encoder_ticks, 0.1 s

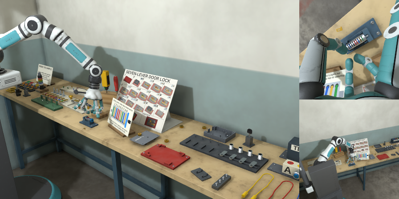R joints 62 56 81 -16 54 -42, 279 -537 72, -27 5 -96, 95 -17 -28, 20, tips 0 -18 133, 109 -35 133, 11 15 133, -10 15 133, -113 -37 129. Torso joints 748. Base. Camera -876 -1740 750, 77 53 -35, 55 -83 -5
2758,2682,2970,1872,2665,1572,20,0,-18,133,109,-35,133,11,15,133,-10,15,133,-113,-37,129,748,0,0,2048

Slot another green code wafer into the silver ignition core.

2753,2666,2984,1873,2667,1576,20,0,-18,133,113,-36,129,11,14,133,-10,15,133,-113,-37,129,748,0,0,2048
